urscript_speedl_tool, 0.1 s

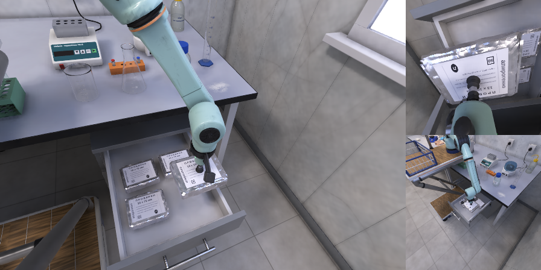R 43 540 364, 0 100 0, -92 0 -40, 0. Camera 1213, 7 72 69, 100 -10 0

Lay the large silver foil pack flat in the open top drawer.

speedl(in_tool([0.022, 0.034, 0.179, 0.00, 0.00, 0.00]), a=5)
rq_move(255)
